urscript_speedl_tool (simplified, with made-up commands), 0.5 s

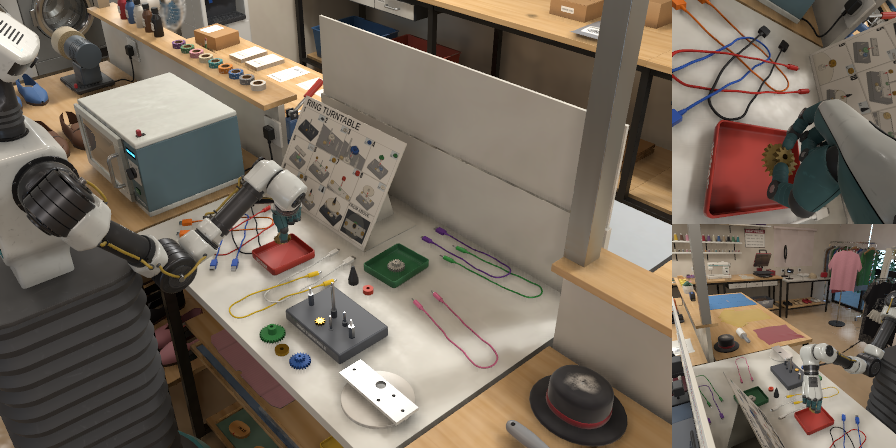R -183 1031 1512, -1 100 -1, -18 0 98, 8, tips 18 30 107, 19 62 108, 7 45 63, -10 43 56, -22 41 51. Camera 1955, -2 55 83, 100 5 0

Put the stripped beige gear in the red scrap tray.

speedl(in_tool([-0.007, 0.001, 0.083, -0.02, -0.02, 0.00]), a=5)
rq_move(255)
set_thumb([0.000, 0.000, 0.000])
set_index([0.000, 0.000, 0.000])
set_middle([0.000, 0.000, 0.000])
set_ring([0.000, 0.000, 0.000])
set_little([0.000, 0.000, 0.000])
